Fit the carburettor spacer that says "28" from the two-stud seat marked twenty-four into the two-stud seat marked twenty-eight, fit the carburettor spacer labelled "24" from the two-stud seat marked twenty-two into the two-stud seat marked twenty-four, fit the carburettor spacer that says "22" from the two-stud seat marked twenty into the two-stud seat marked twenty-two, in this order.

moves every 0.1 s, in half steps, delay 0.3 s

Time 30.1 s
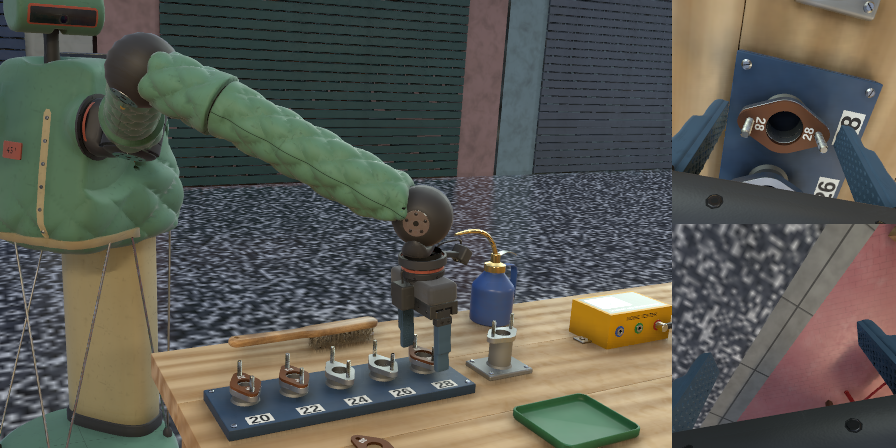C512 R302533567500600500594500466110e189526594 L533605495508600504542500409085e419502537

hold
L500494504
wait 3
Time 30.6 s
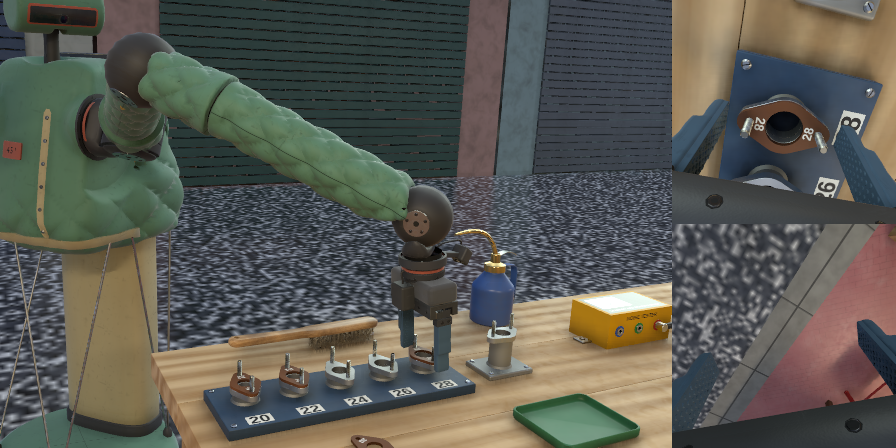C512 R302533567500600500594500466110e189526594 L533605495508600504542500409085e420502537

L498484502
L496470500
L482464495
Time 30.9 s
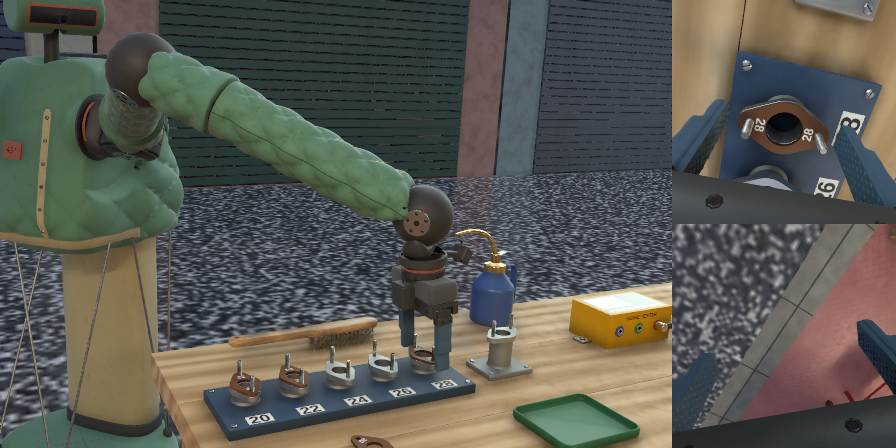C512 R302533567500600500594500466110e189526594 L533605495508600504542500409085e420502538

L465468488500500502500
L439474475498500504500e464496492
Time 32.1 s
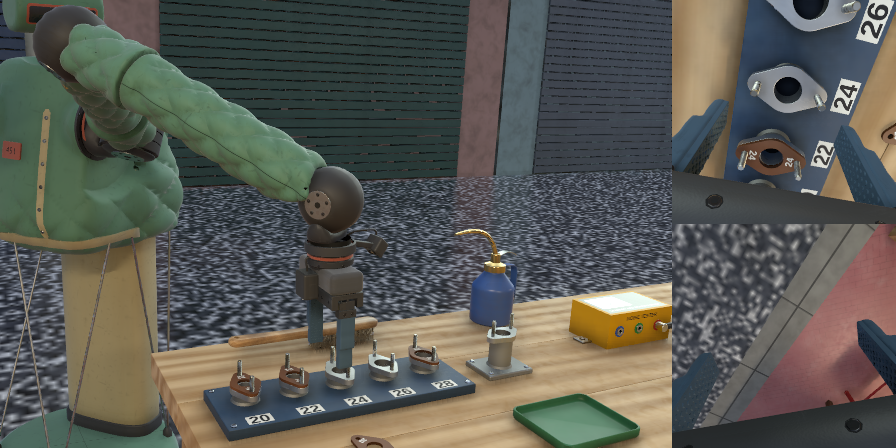C512 R302534566500600500594500466110e189526594 L495598477502600501542500409085e394493535

L482508493
L492504498
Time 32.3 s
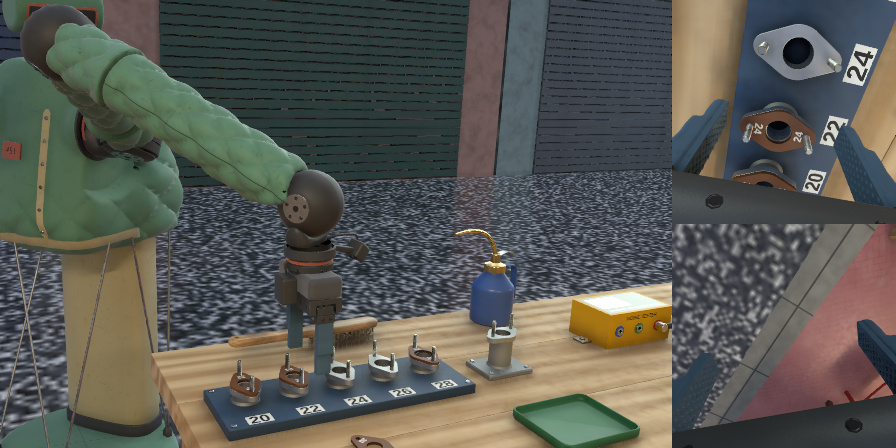C512 R302533567500600500594500466110e189526594 L489599475501600501542500409085e389493535

L496498502
hold
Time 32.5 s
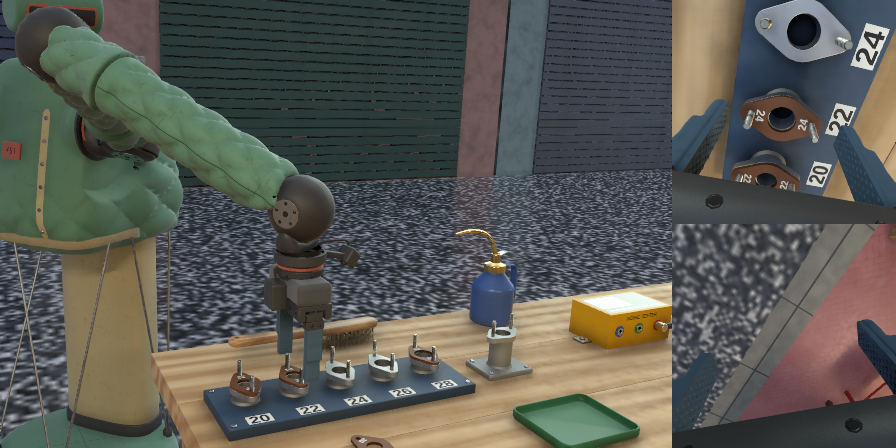C512 R302533566500600500594500466110e189526594 L486601473500600500542500409085e387494535

hold
L500502504
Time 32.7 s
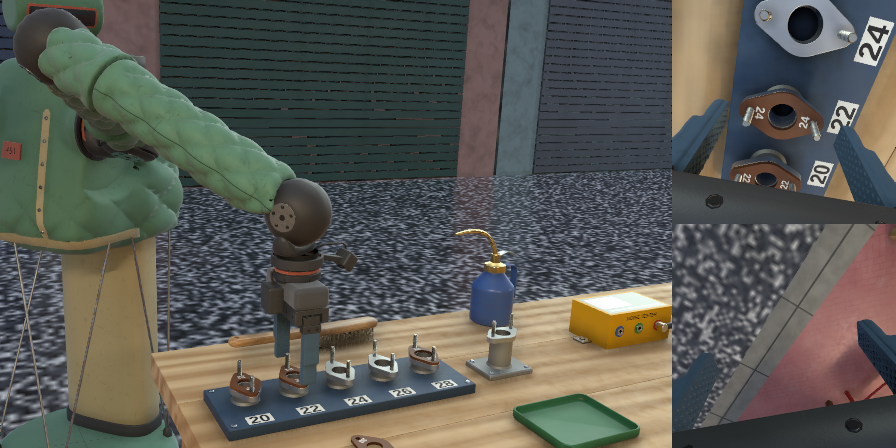C512 R302533566500600500594500466110e189526594 L485602473500600500542500409085e387495534

L500508504
L498510504
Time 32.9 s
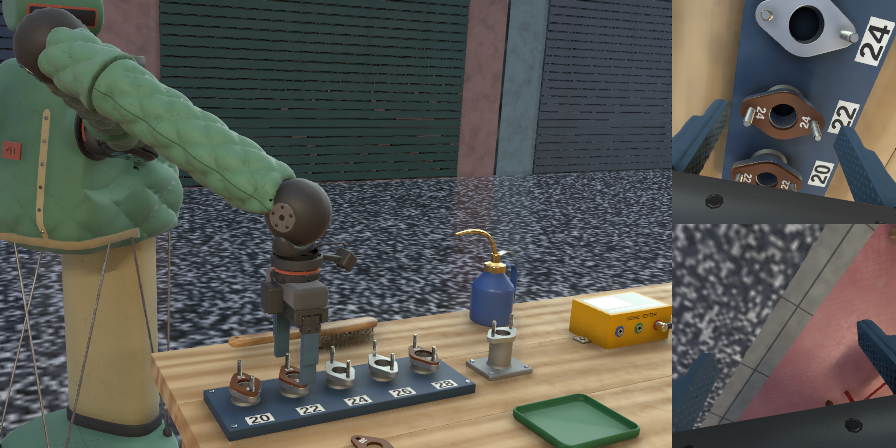C512 R302533567500600500594500466110e189526594 L485601473500600500542500409085e386495534

L498506502
L498502504
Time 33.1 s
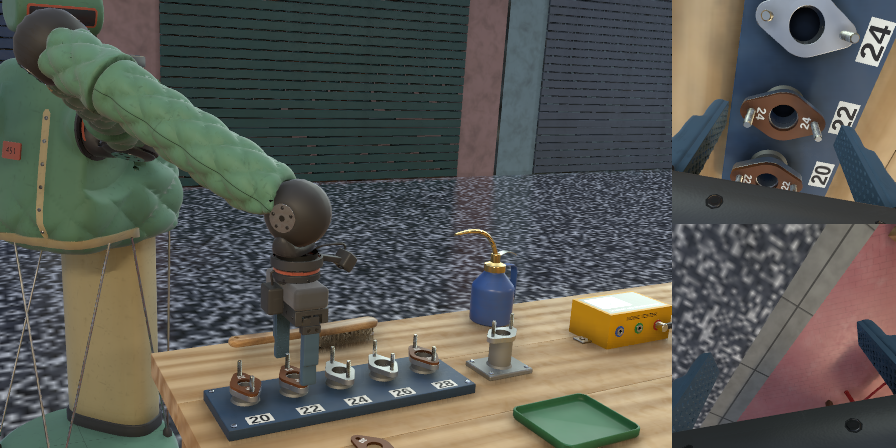C512 R302533567500600500594500466110e189526594 L485602473500600500542500409085e386495534

L500500504
hold
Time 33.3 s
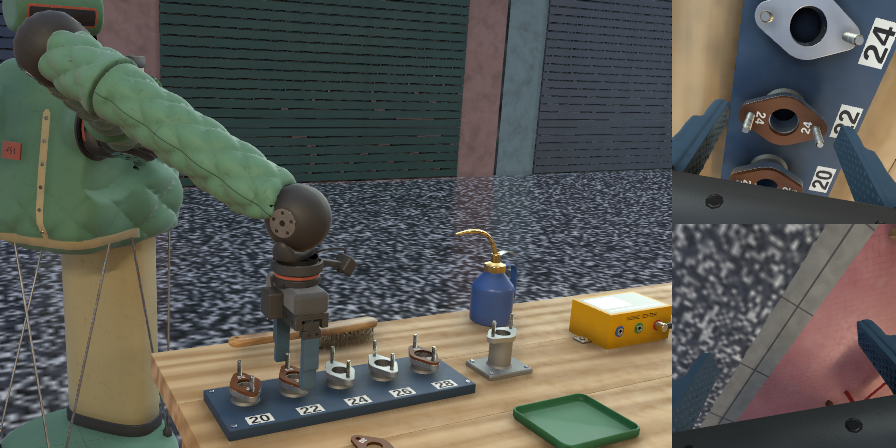C512 R302533566500600500594500466110e189526594 L485604473500600500542500409085e387496534

L498496502500500500473
L498496502
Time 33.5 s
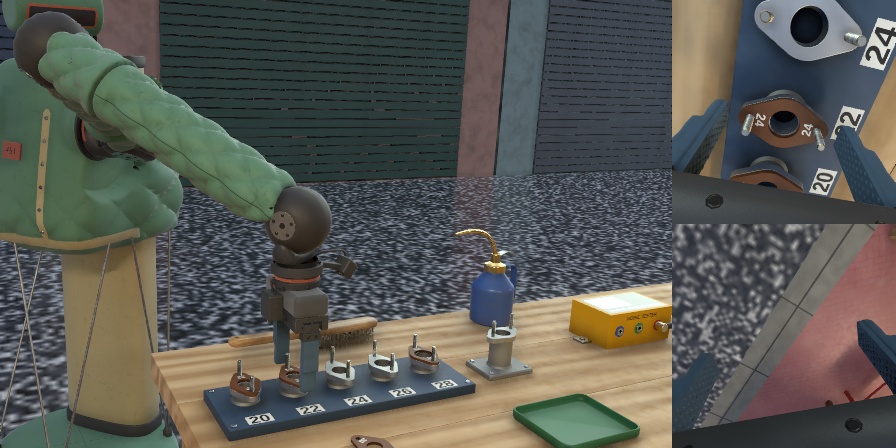C512 R302533566500600500594500466110e189526594 L485604473500600500542500409085e387496534

hold
hold
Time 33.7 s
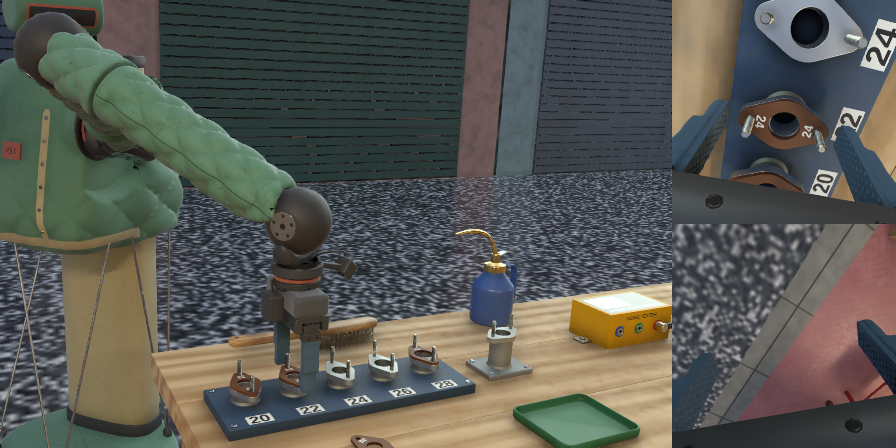C512 R302533567500600500594500466110e189526594 L485604473500600500542500409085e387496534

hold
hold
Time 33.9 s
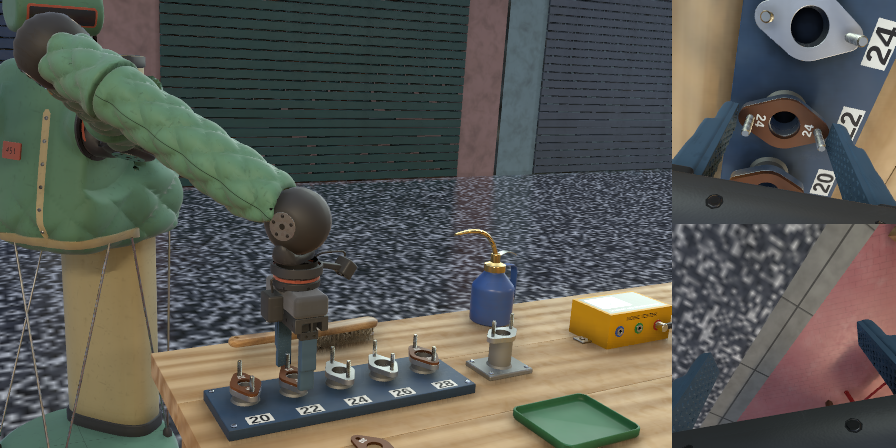C512 R302533566500600500594500466110e189526594 L485604473500600500542500409069e387496534

L498492502e508510498
L498486502e508508498
L500476502
L498470502
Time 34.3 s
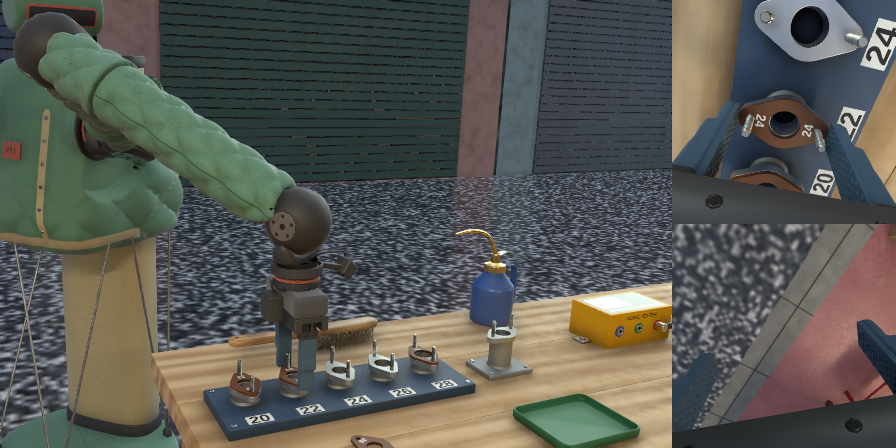C512 R302533566500600500594500466110e189526594 L485604473500600500542500409069e387496534

L498462502
L500460504
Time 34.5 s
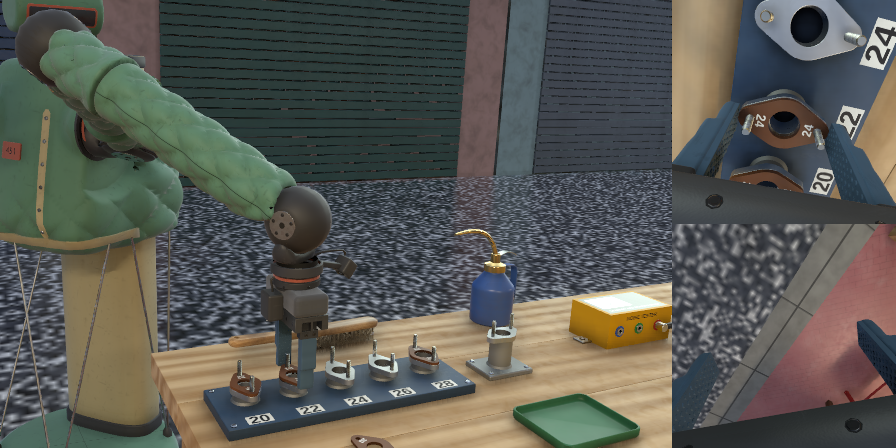C512 R302533566500600500594500466110e189526594 L485604473500600501542500409069e387495534

L515460509
L531466518
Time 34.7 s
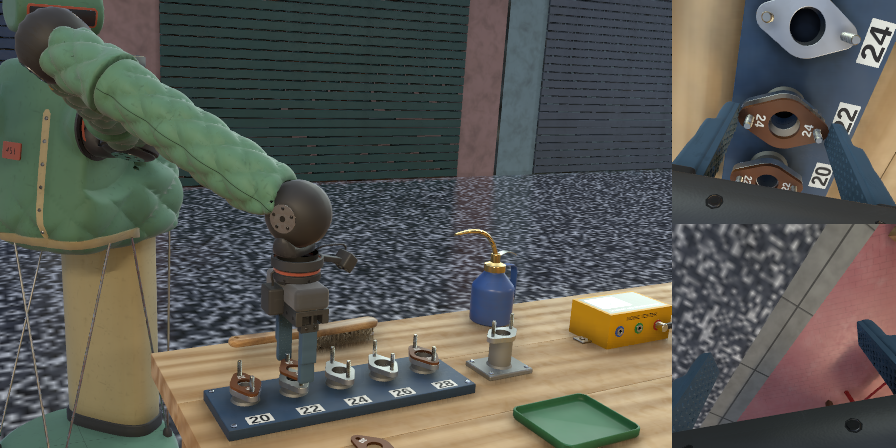C512 R302533566500600500594500466110e189526594 L485601473500600500542500409069e387494535

L550478527
L562490531e552512499
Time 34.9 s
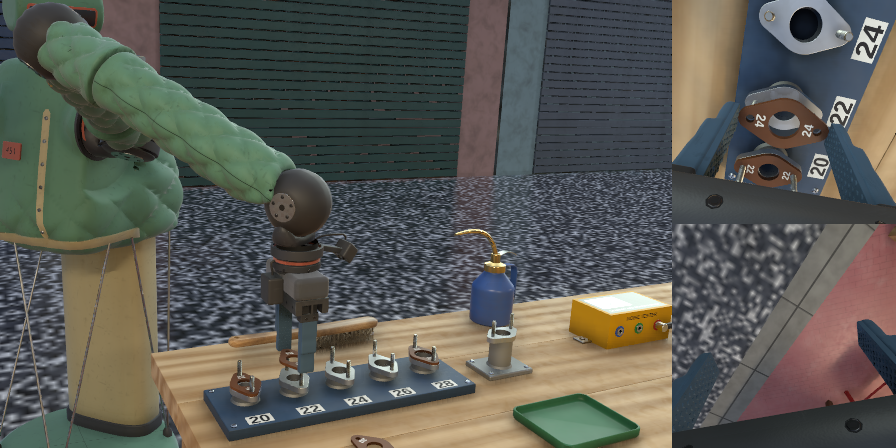C512 R302533566500600500594500466110e189526594 L485597473500600500542500409069e386492535

L558502529
L545510524
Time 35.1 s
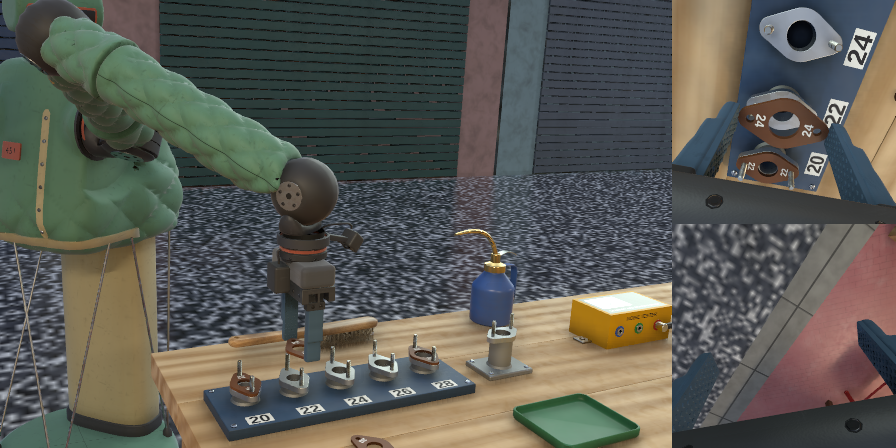C512 R302533566500600500594500466110e189526594 L488594475500600501542500409069e388491536

L525514517
L511514509
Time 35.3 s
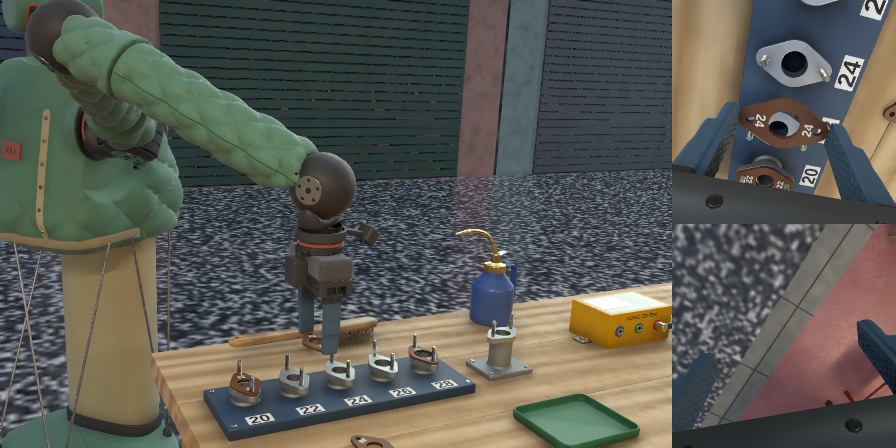C512 R302533566500600500594500466110e189526594 L495593477500600501542500409069e393490536

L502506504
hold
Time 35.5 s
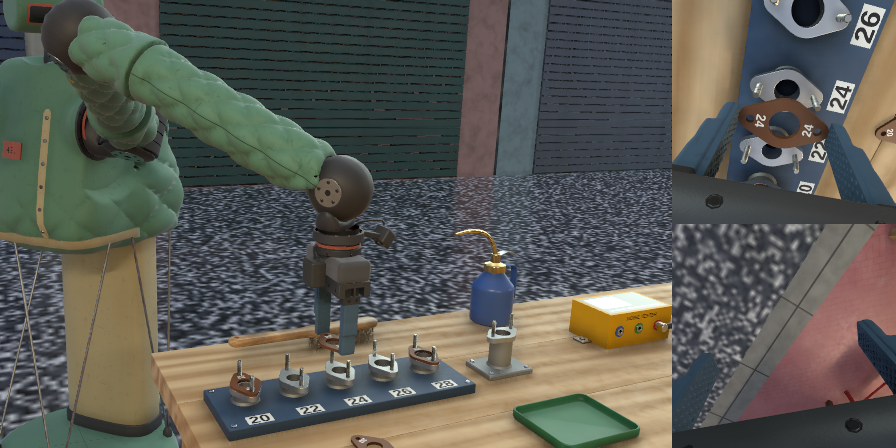C512 R302533567500600500594500466110e189526594 L500595480500600501542500409069e397491536

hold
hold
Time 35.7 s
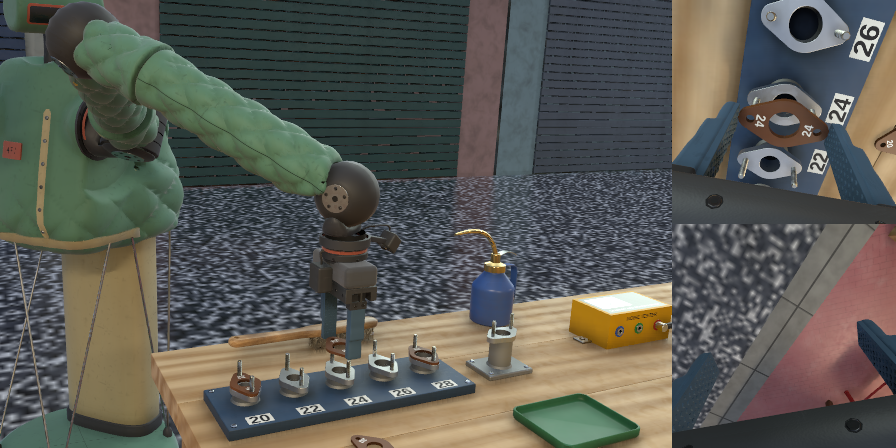C512 R302533566500600500594500466110e189526594 L501597481500600501542500409069e398492536

L498494502496500506500
L498494502495500510500
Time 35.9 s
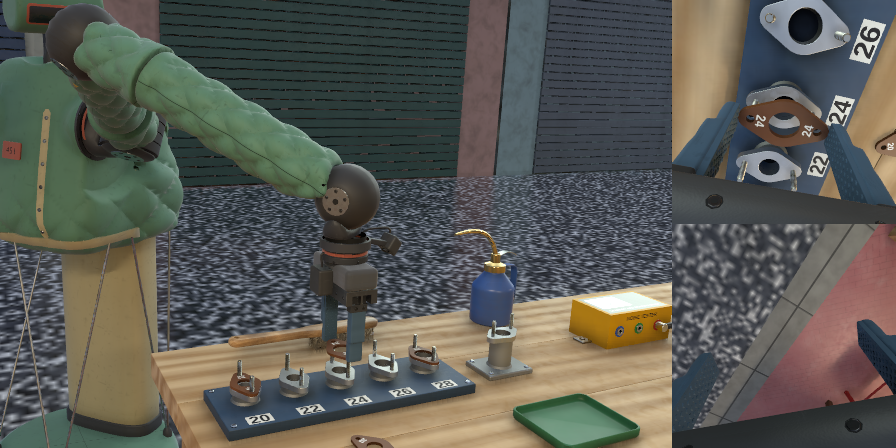C512 R302534566500600500594500466110e189526594 L501597481500600501542500409069e398492536

L500496502493500514500
L498498502493500514500
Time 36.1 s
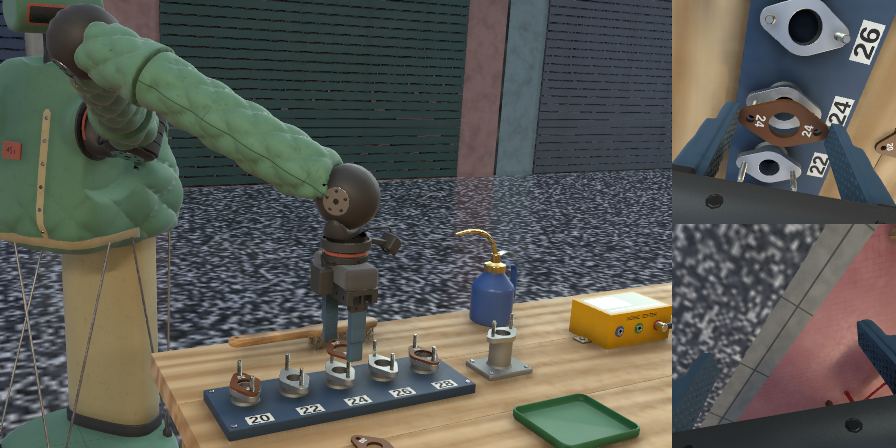C512 R302533566500600500594500466110e189526594 L501597481500600501542500409069e398492536

hold
hold
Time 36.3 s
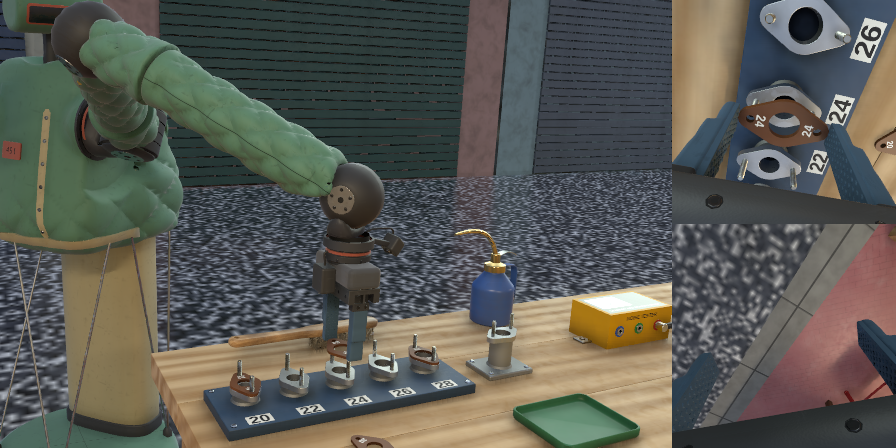C512 R302533566500600500594500466110e189526594 L501597481497600499543500409069e401491537

L496494502
hold
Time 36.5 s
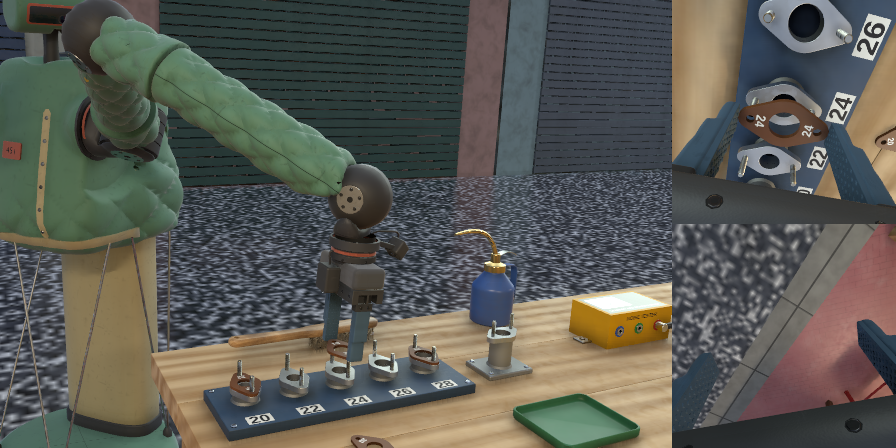C512 R302533567500600500594500466110e189526594 L501597480491600496542500409069e404490538

hold
L498500504
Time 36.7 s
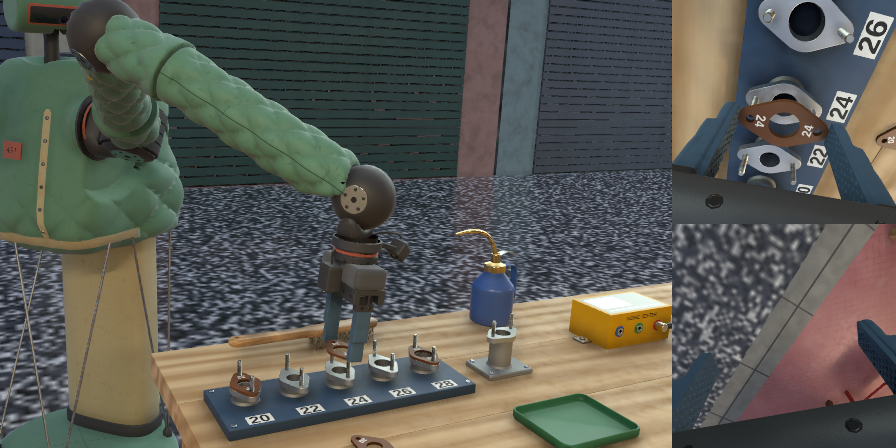C512 R302533567500600500594500466110e189526594 L501597480490599496542500409069e405490538

L498504504
L498506502
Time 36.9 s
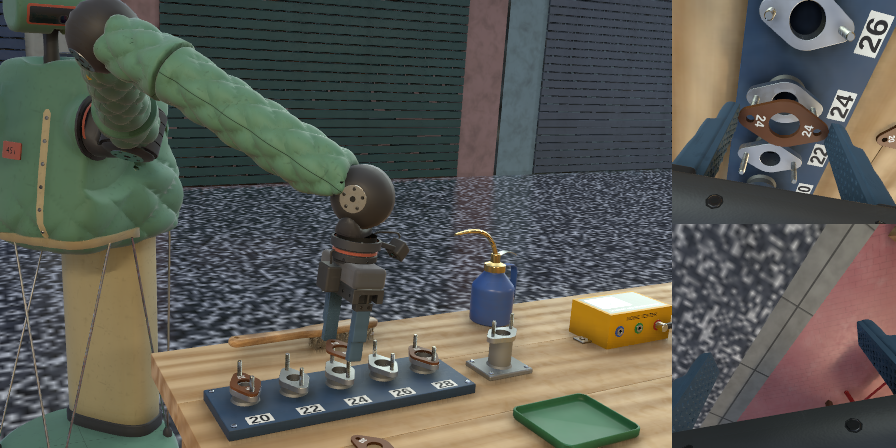C512 R302533566500600500594500466110e189526594 L501597480490599496542500409069e405489538

L498506502
hold
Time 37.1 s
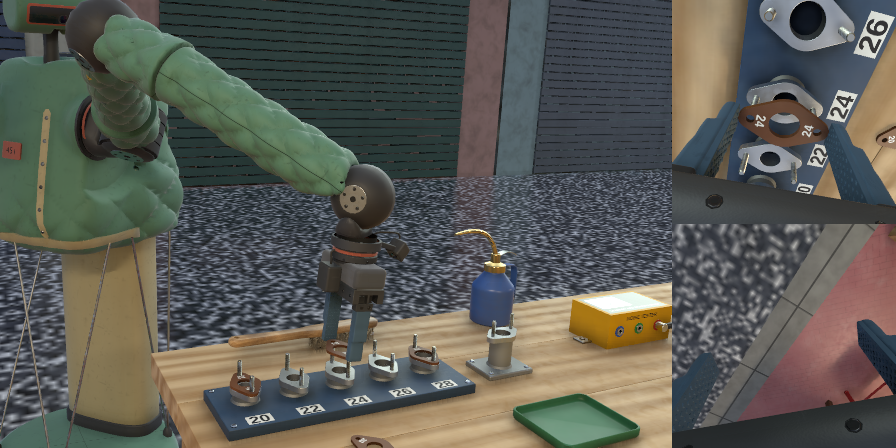C512 R302533566500600500594500466110e189526594 L501597481490599496543500409069e405490538

hold
hold
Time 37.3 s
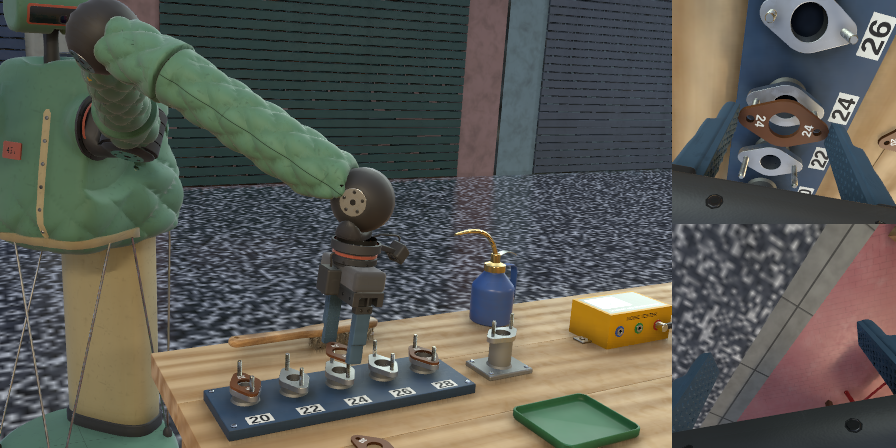C512 R302533566500600500594500466110e189526594 L501599481490599496542500409069e405490538

L498502502
L498508502e512522493
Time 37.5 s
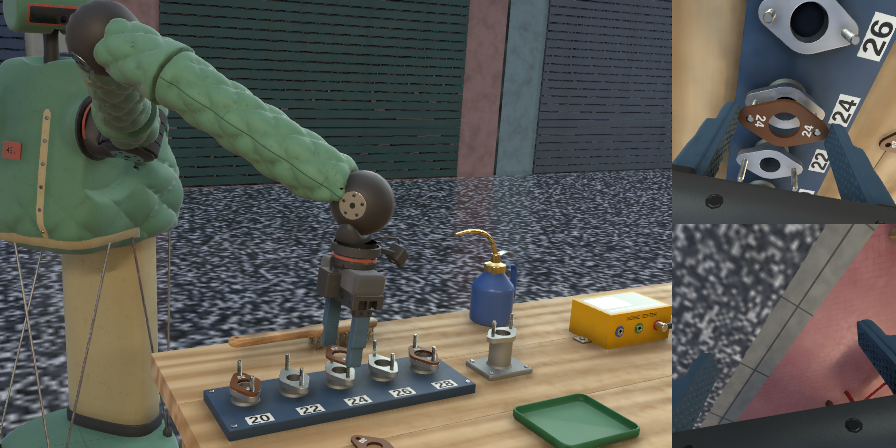C512 R302533566500600500594500466110e189526594 L501599481490599496542500409069e405491538

L500512502
L500512502
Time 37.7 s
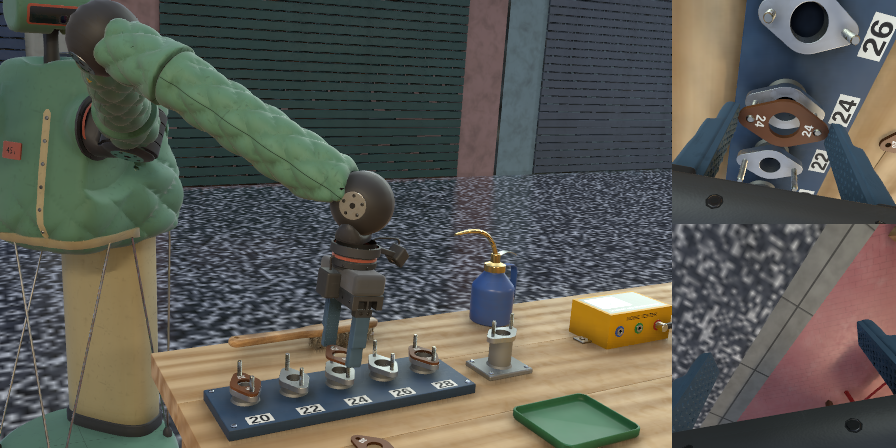C512 R302533566500600500594500466110e189526594 L501599481490599496542500409069e405491538

L498512504
L498510504
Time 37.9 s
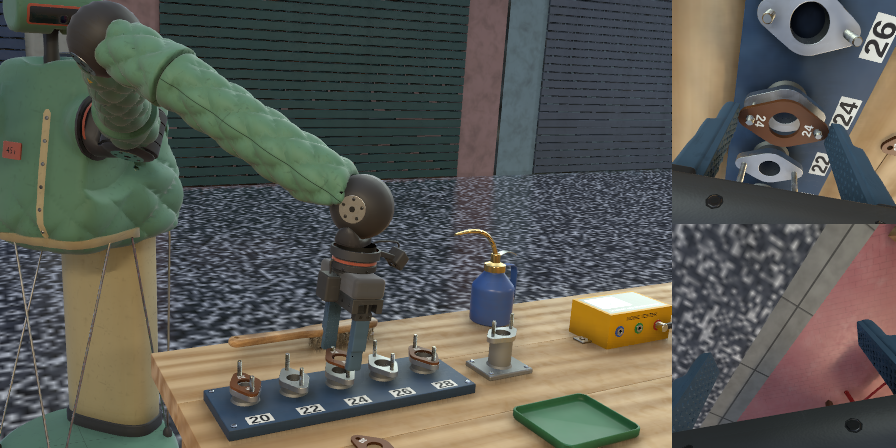C512 R302533566500600500594500466110e189526594 L501601480490599496542500409069e405491538

L498508502
L498506502
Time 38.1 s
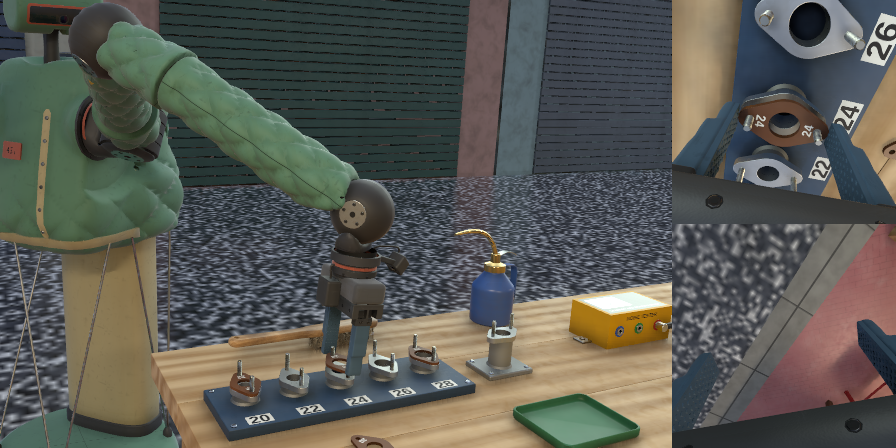C512 R302533566500600500594500466110e189526594 L501603480490599496542500409069e406492538

hold
hold
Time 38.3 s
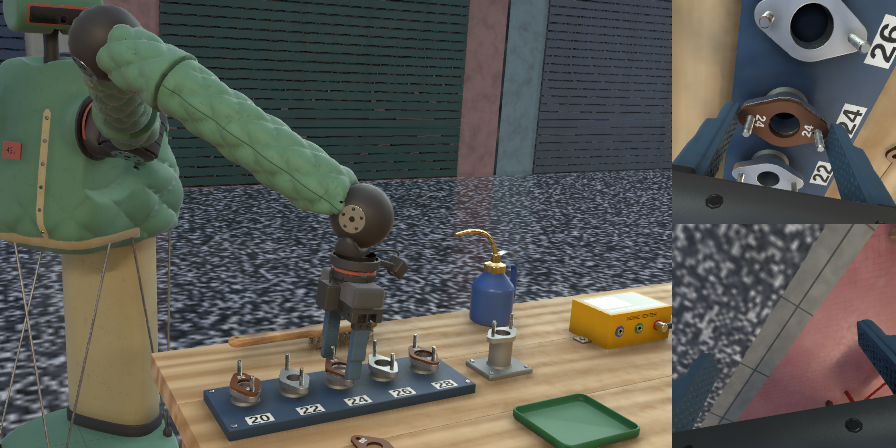C512 R302533566500600500594500466110e189526594 L501604481490599496543500409069e406492537

hold
L500502502500500500516
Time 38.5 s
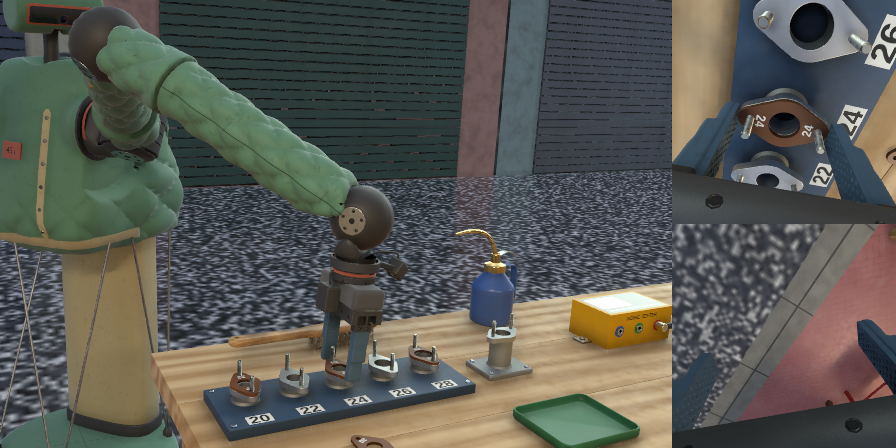C512 R302533567500600500594500466110e189526594 L501605480490599496542500409069e406493537

hold
hold
hold
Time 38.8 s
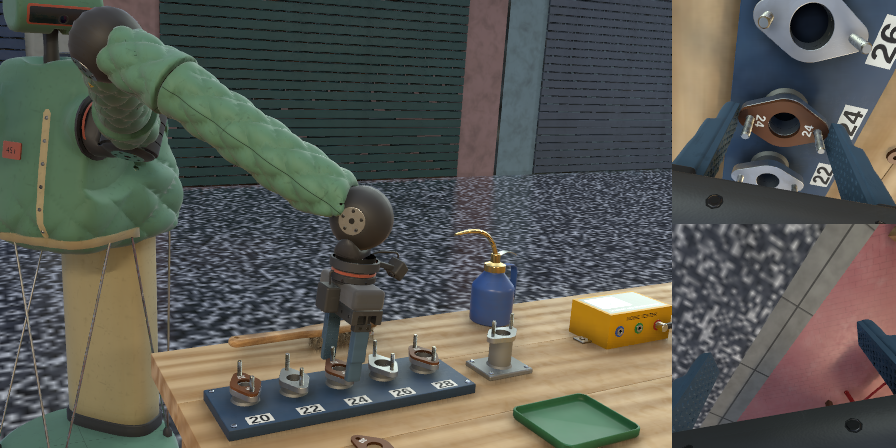C512 R302533567500600500594500466110e189526594 L501605480490599496542500409069e406493537

hold
L496492504
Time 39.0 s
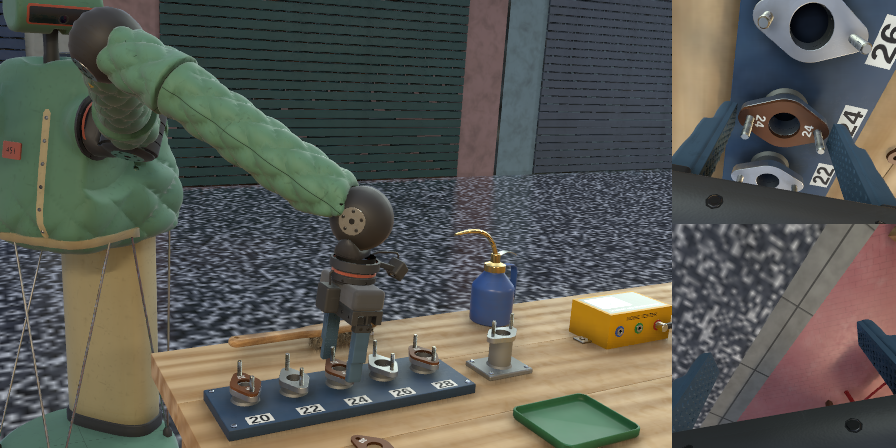C512 R302533567500600500594500466110e189526594 L501605480490599496542500409083e406493537

hold
L498494504
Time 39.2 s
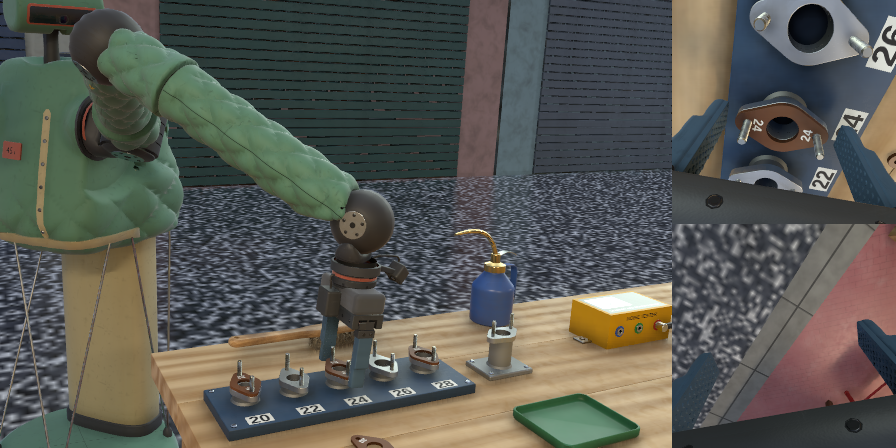C512 R302534566500600500594500466110e189526594 L501606480490599496543500409085e407494537

hold
hold
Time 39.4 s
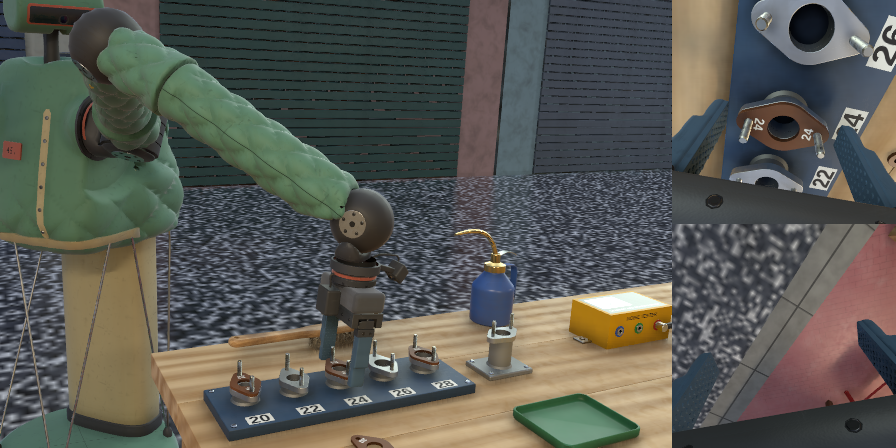C512 R302533566500600500594500466110e189526594 L501605480490599496543500409085e406494537

L500484502
L496470502
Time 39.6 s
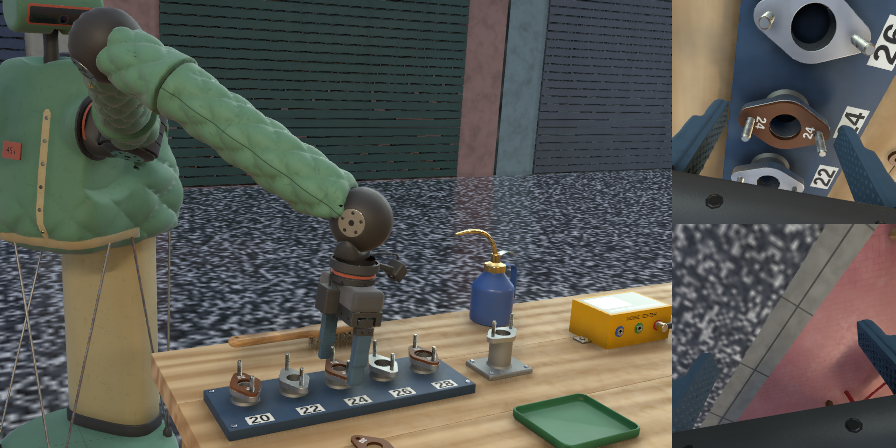C512 R302533567500600500594500466110e189526594 L501605481490599496543500409085e406493537

L484462497
L469466490500500498500
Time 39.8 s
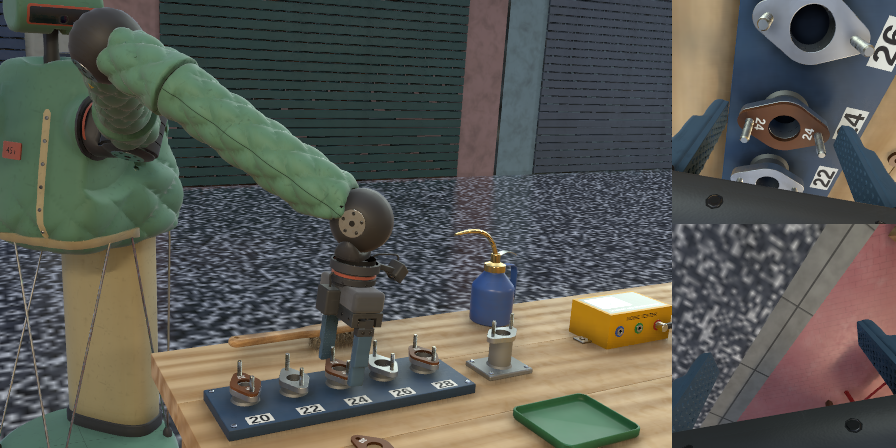C512 R302533566500600500594500466110e189526594 L501605481490599496542500409085e406494537

L449472479502500494500e457508488
L430480470504500494500e439512487
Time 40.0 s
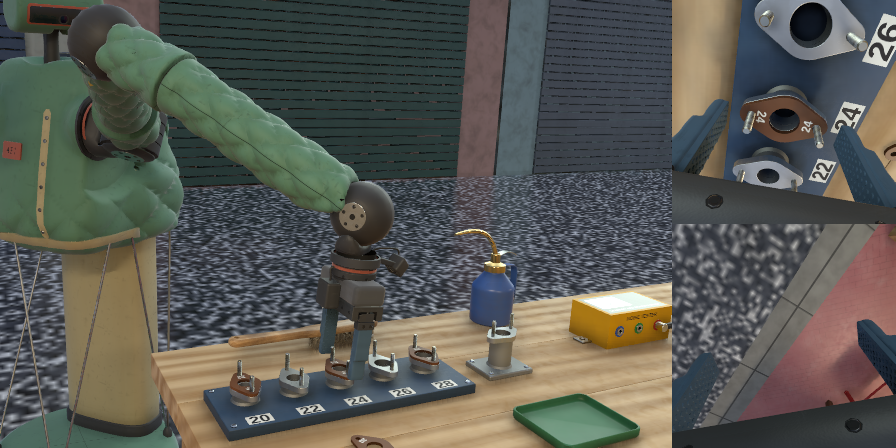C512 R302533566500600500594500466110e189526594 L501602480490599496543500409085e406492537

L416488463504500494500e427518486
L414494463504500494500e425528484
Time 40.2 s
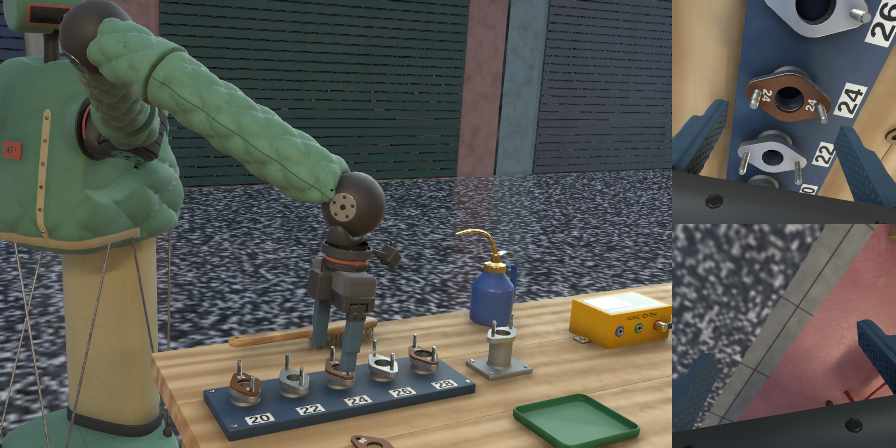C512 R302533567500600500594500466110e189526594 L497599479491600496543500410085e402491537

L422500468504500494500e433530486
L430504472502502494500e441532487
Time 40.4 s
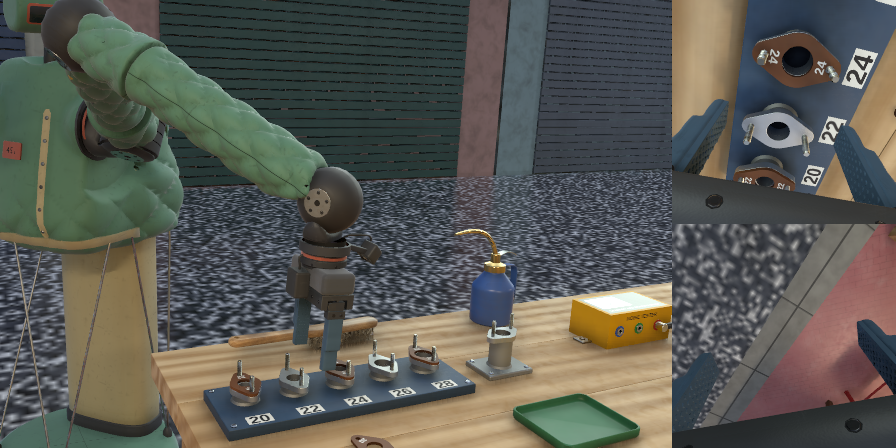C512 R302533566500600500594500466110e189526594 L489598475493600497543500410085e396489537

L447506479502502494500e455532488
L459510484502500496500
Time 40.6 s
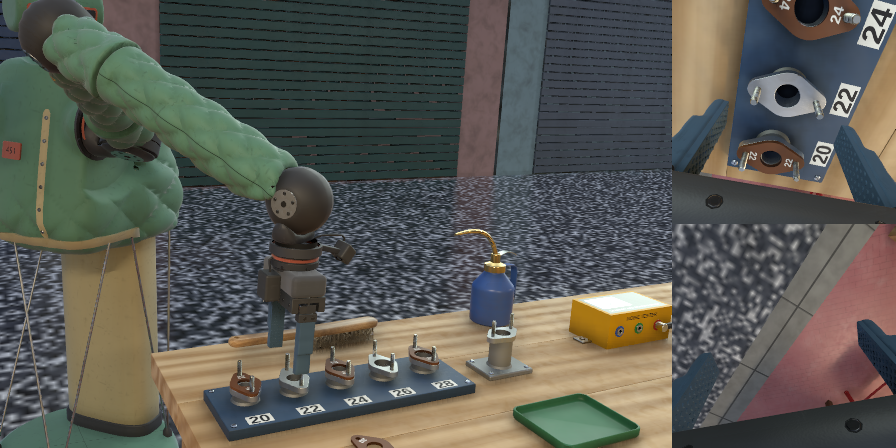C512 R302534566500600500594500466110e189526594 L481598471496600498543500410085e388490536

L473510489
L486510495500500498500
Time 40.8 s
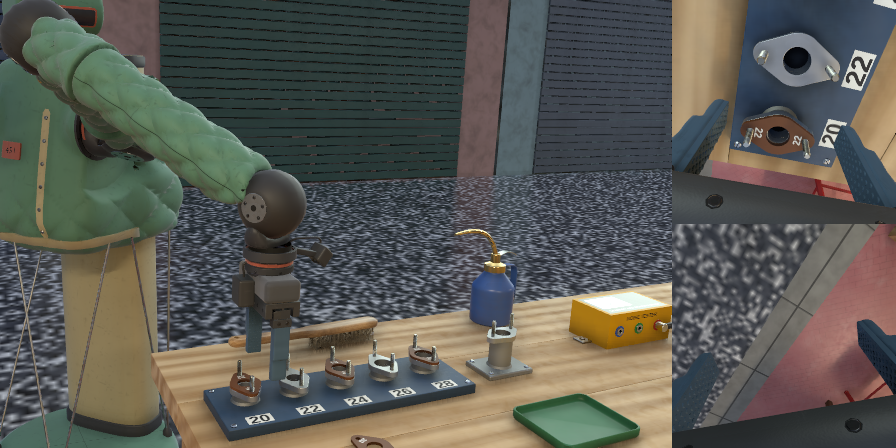C512 R302534566500600500594500466110e189526594 L474599468498600499542500409085e381491535

L494504500
hold
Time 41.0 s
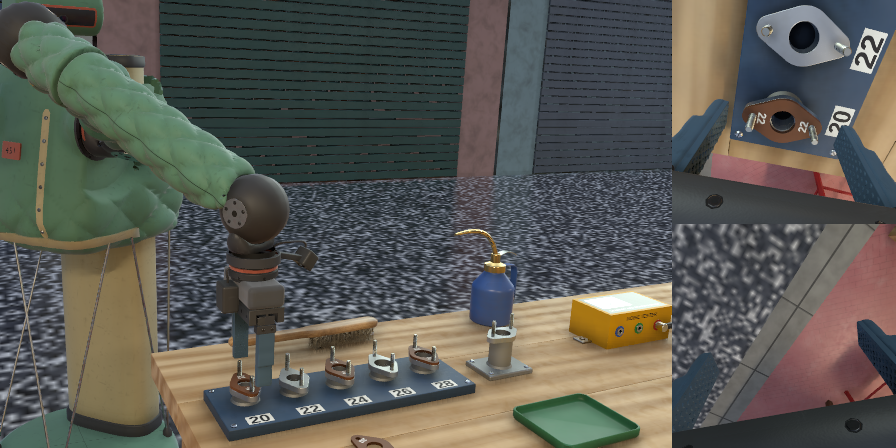C512 R302533567500600500594500466110e190526594 L470600466499600500542500409085e377493535

hold
hold
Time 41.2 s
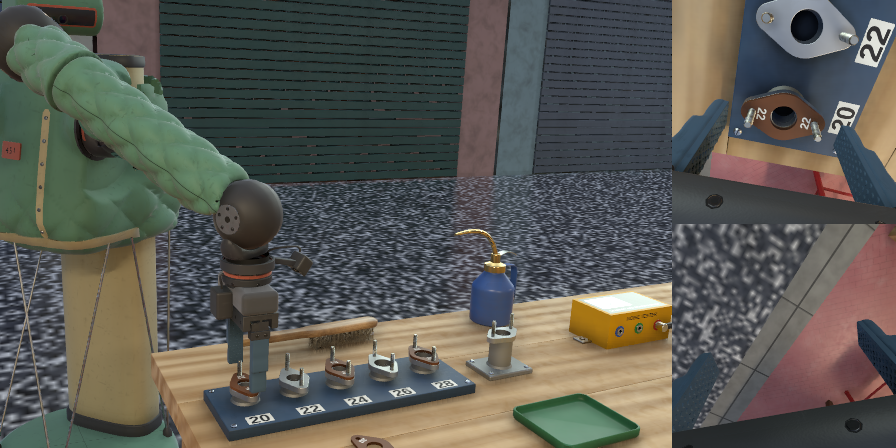C512 R302533566500600500594500466110e189526594 L469602466500600500542500409085e376494535

L500500502
L502506502
L502508504
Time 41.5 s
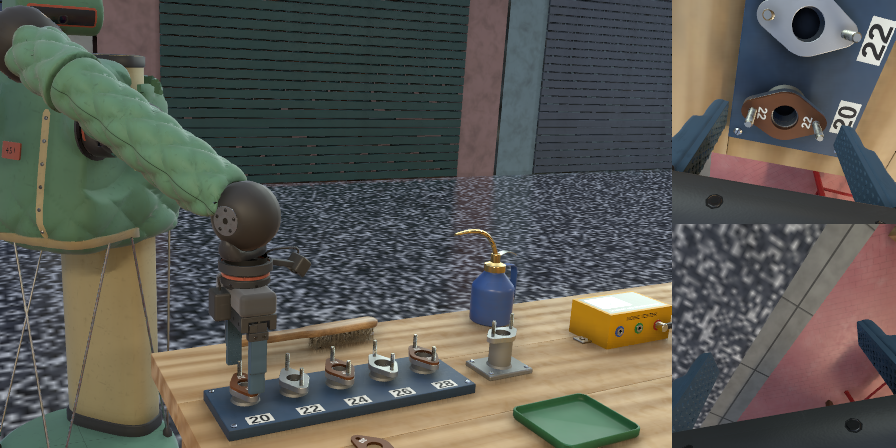C512 R302533566500600500594500466110e189526594 L469602466500600500542500409085e375494534

L500506504
L498504504
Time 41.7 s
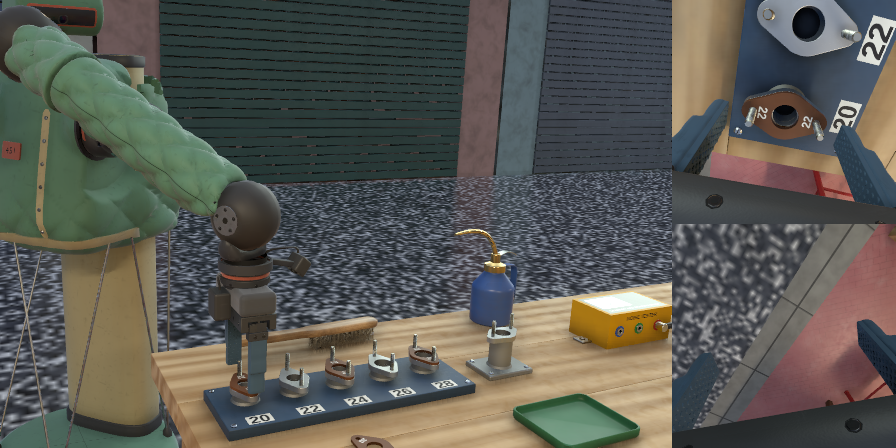C512 R302533567500600500594500466110e189526594 L469602466500600500542500409085e375495534

hold
hold
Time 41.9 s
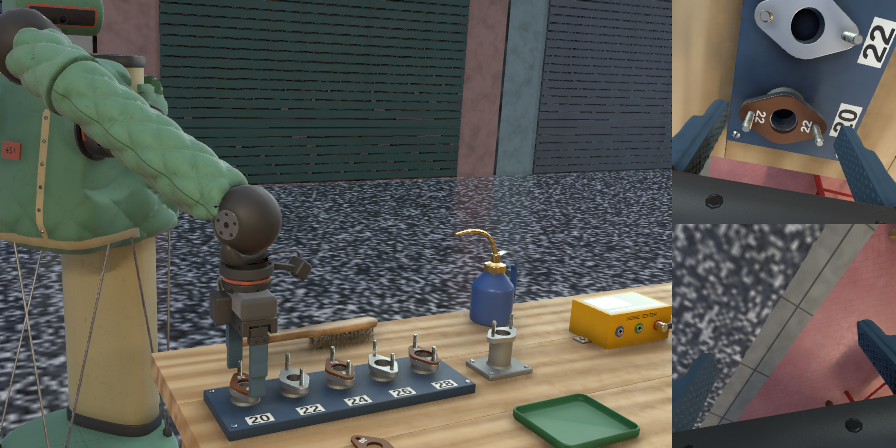C512 R302533566500600500594500466110e190526594 L469603466500600500542500409085e376495534

L500496502500500500473
hold
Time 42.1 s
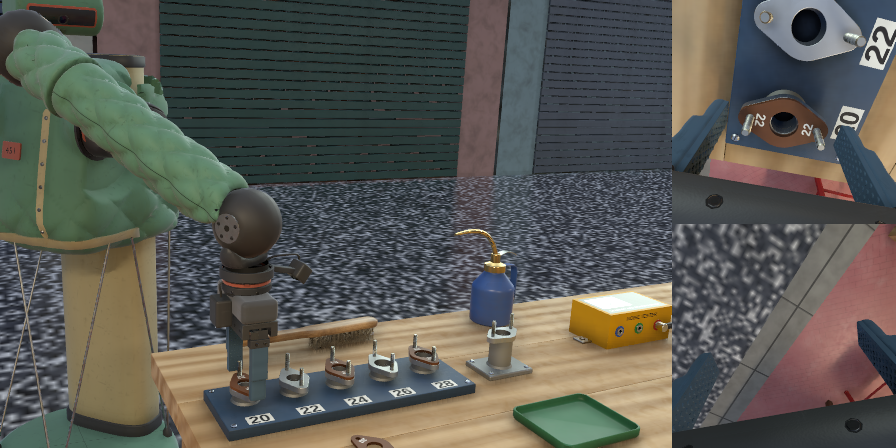C512 R302533566500600500594500466110e189526594 L469604466500600500542500409085e376496534

hold
hold
hold
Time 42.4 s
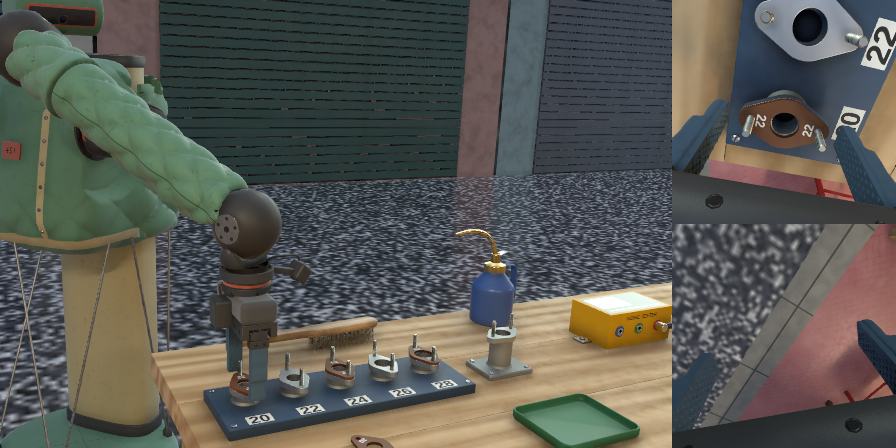C512 R302533567500600500594500466110e189526594 L469604466500600500542500409085e376496534

hold
hold
